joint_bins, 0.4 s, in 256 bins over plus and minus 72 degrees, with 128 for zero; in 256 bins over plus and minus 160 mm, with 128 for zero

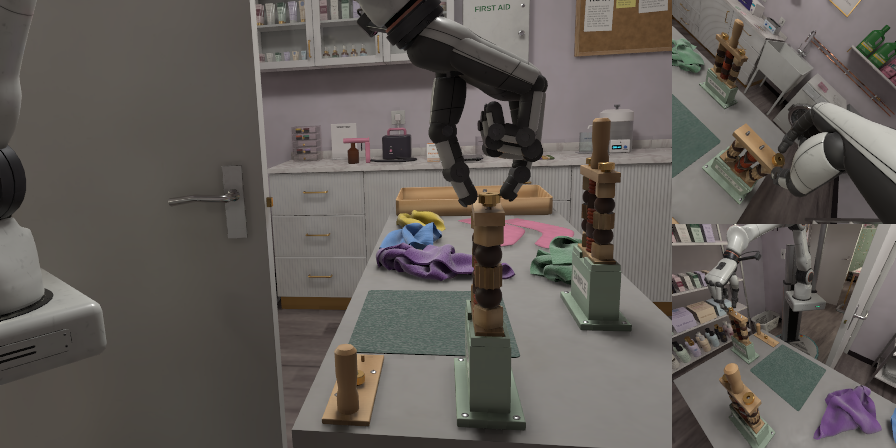R joints 55 19 90 7 40 -37, 497 -530 1086, 3 -2 -100, 77 -64 4, 15, tips 20 41 176, 26 91 177, 9 64 98, -14 60 88, -31 58 79. Torso joints 526. Base. Camera -71 -904 1187, 65 74 -20, 74 -67 -5

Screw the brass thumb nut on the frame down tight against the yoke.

128 128 128 128 128 128 0 121 138 127 134 118 127 128 128 128 128 128 128 128 128 128 128 128 128 128
